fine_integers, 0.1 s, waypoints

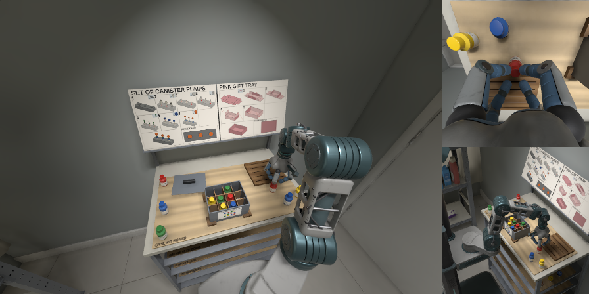R 465 -255 109, 0 0 -100, 70 72 0, 30, tips 0 -24 157, 24 0 157, 0 24 157, -25 0 157. Base. Camera 25 143 704, 78 -18 -60, -22 -97 0
46540,-25507,10877,-11843,-29078,24,2975,0,-2433,15713,2417,0,15734,0,2442,15725,-2462,0,15737,0,0,0

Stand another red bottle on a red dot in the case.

46480,-25483,8948,-11889,-29134,-44,2932,0,-2389,15716,2360,0,15676,0,2435,15731,-2378,0,15707,-7,2,1
